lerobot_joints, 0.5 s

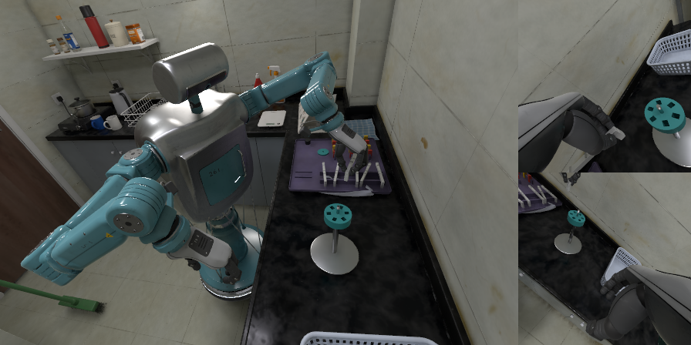R joints 101 61 -60 102 93 -97 13, 489 -309 312, -24 -9 -97, 84 47 -26, 52, tips 15 14 124, 21 80 125, 4 80 125. L joints 128 36 -101 105 75 -81 80, 568 151 297, 0 0 -100, -98 -17 0, 6, tips 16 -36 124, 24 -57 126, 6 -57 125. Torso joints 225. Base. Camera 782 -397 766, -58 53 -62, 75 65 -14
{"right_j1.pos": 101.1, "right_j2.pos": 61.5, "right_j3.pos": -59.8, "right_j4.pos": 101.9, "right_j5.pos": 93.4, "right_j6.pos": -97.3, "right_j7.pos": 12.7, "right_grip.pos": 54, "right_thumb_x.pos": 14.9, "right_thumb_y.pos": 13.5, "right_thumb_z.pos": 124.1, "right_index_x.pos": 21.1, "right_index_y.pos": 80.2, "right_index_z.pos": 125.3, "right_middle_x.pos": 4.1, "right_middle_y.pos": 80.4, "right_middle_z.pos": 124.9, "left_j1.pos": 127.9, "left_j2.pos": 35.5, "left_j3.pos": -101.3, "left_j4.pos": 104.6, "left_j5.pos": 75.5, "left_j6.pos": -81.5, "left_j7.pos": 79.9, "left_grip.pos": 6, "left_thumb_x.pos": 15.6, "left_thumb_y.pos": -36.1, "left_thumb_z.pos": 124.1, "left_index_x.pos": 23.8, "left_index_y.pos": -56.8, "left_index_z.pos": 125.5, "left_middle_x.pos": 5.9, "left_middle_y.pos": -56.7, "left_middle_z.pos": 124.6, "t1.pos": 224.9, "forward.pos": 0.0, "left.pos": 0.0, "turn_left.pos": 0.0}

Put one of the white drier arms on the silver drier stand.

{"right_j1.pos": 101.1, "right_j2.pos": 61.5, "right_j3.pos": -59.8, "right_j4.pos": 101.9, "right_j5.pos": 93.5, "right_j6.pos": -97.2, "right_j7.pos": 12.7, "right_grip.pos": 54, "right_thumb_x.pos": 14.8, "right_thumb_y.pos": 13.7, "right_thumb_z.pos": 124.0, "right_index_x.pos": 21.1, "right_index_y.pos": 79.9, "right_index_z.pos": 125.0, "right_middle_x.pos": 4.1, "right_middle_y.pos": 80.5, "right_middle_z.pos": 124.8, "left_j1.pos": 123.0, "left_j2.pos": 23.6, "left_j3.pos": -102.3, "left_j4.pos": 95.1, "left_j5.pos": 72.5, "left_j6.pos": -76.9, "left_j7.pos": 80.5, "left_grip.pos": 0, "left_thumb_x.pos": 17.1, "left_thumb_y.pos": -45.5, "left_thumb_z.pos": 121.0, "left_index_x.pos": 22.9, "left_index_y.pos": -52.1, "left_index_z.pos": 123.3, "left_middle_x.pos": 5.9, "left_middle_y.pos": -52.7, "left_middle_z.pos": 122.6, "t1.pos": 225.1, "forward.pos": -0.2, "left.pos": -0.1, "turn_left.pos": 0.0}
